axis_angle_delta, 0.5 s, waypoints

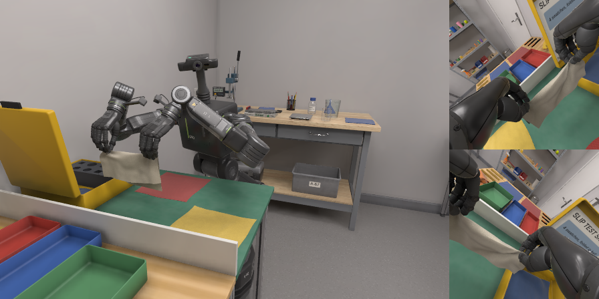R 594 38 1010, 6 3 -100, 93 36 7, 0, tips 16 45 122, 20 59 125, 4 58 125, -12 53 121, -28 55 109. L 536 196 1011, 7 -14 -99, -100 -6 -6, 0, tips 16 -45 122, 21 -58 125, 4 -57 123, -12 -54 122, -27 -56 109. Base. Camera 1084 973 1307, -74 -61 -29, -64 77 2

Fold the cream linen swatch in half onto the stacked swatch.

right position: 0.0 0.0 0.0; rotation: -0.85 -0.30 -0.43 0.2; thumb: 0.1 1.2 -0.5; index: 0.0 -1.0 -0.3; middle: 0.1 -0.5 -0.3; ring: 0.0 0.0 0.0; little: 0.0 0.0 0.0
left position: 0.0 0.0 0.0; thumb: 0.1 -1.2 -0.5; index: -0.1 1.1 -0.4; middle: 0.0 0.0 0.0; ring: 0.0 0.0 0.0; little: 0.0 -0.1 0.0
